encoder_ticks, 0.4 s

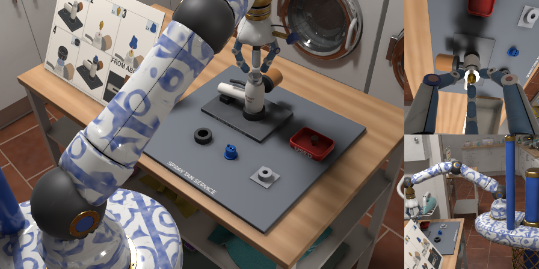R joints -14 52 40 63 -32 75 -133, 548 325 1011, 0 0 -100, -100 -6 0, 31, tips 0 -23 146, 21 12 146, -21 12 146. Torso joints 570. Base. Camera 88 -527 1699, 25 69 -68, 92 -39 -5
1891,2642,2508,2763,1683,2905,537,31,0,-23,146,21,12,146,-21,12,146,570,0,0,2048

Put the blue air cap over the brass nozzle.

1896,2622,2514,2761,1692,2925,532,40,0,-28,146,24,14,146,-24,14,146,570,0,0,2048
